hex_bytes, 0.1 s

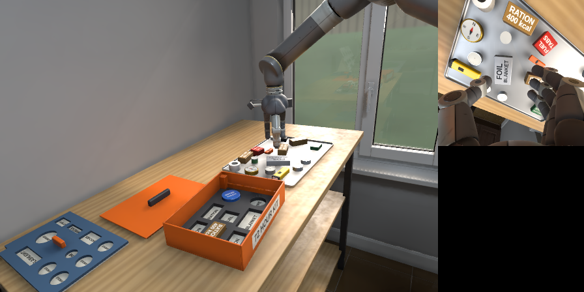R 189 381 1049, 1 100 0, 14 0 99, 79, tips 0 -52 176, 30 50 178, 0 50 178, -30 50 178. Base. Camera 484, -3 35 94, 100 9 0

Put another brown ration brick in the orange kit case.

7A89178347EE8128937AA800800800800800800800800800800800800800800800
